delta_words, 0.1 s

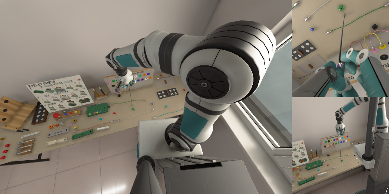R -120 555 404, 7 99 14, -32 -11 94, 24, tips 0 28 100, 15 -5 147, 10 12 146, -11 12 146, -16 -5 147. Base. Camera 917, 0 88 48, 100 0 0

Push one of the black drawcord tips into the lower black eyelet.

R left 56 down 2 near 6 tipaway 2 cw 5 tipleft 2 close 15t500500500i500500500m488499495r513499495l501501500 B500500500
